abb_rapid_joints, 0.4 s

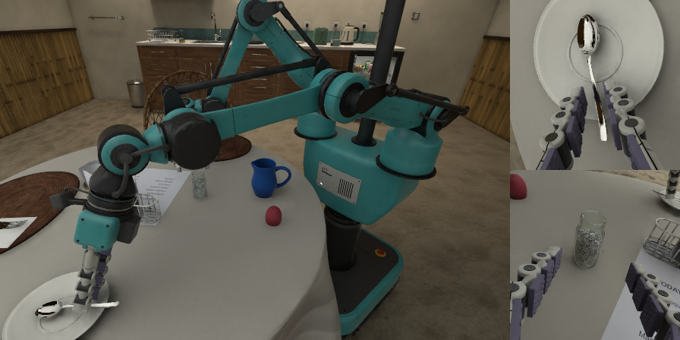R joints 30 47 155 68 95 88, 561 -212 818, 39 84 -37, 91 -42 0, 70. L joints -10 75 95 -7 65 -26, 897 48 795, 43 3 -90, -55 -78 -29, 20. Torso joints 23. Camera 870 442 1199, -56 -66 -49, -77 64 1
T_ROB_R: MoveAbsJ [29.9,46.6,155.0,67.9,94.7,88.0], vmax, fine, tool0;
T_ROB_R: g_MoveTo 69.9;
T_ROB_L: MoveAbsJ [-10.2,75.2,95.4,-6.6,65.3,-26.3], vmax, fine, tool0;
T_ROB_L: g_MoveTo 20.1;
Set_torso [22.6];

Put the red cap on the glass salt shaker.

T_ROB_L: MoveAbsJ [-10.3,74.2,94.9,-6.6,65.3,-26.3], vmax, fine, tool0;
